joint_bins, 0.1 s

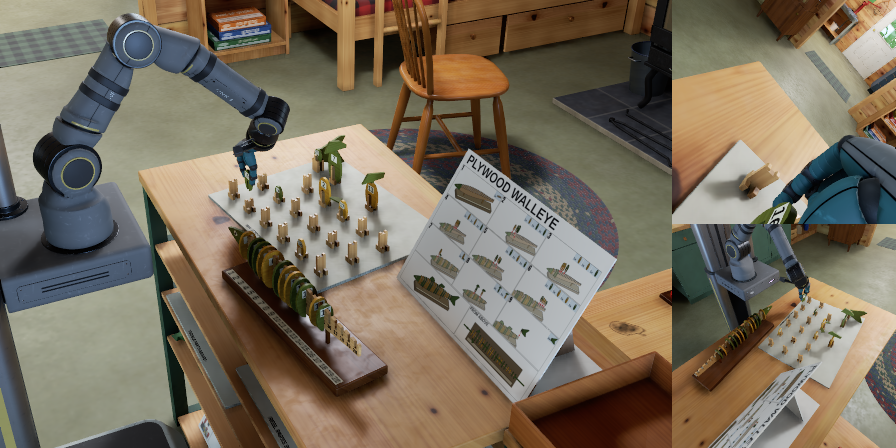R joints -10 30 -16 104 50 65 -129, 445 84 99, 1 0 -100, -10 100 0, 15, tips 13 20 104, 12 57 105, 6 37 54. Torso joints 582. Base. Camera -118 -1549 1059, 36 76 -53, 90 -43 0

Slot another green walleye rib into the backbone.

133 120 123 131 126 130 133 2 128 128 128 128 128 128 128 128 128 128 128 128 128
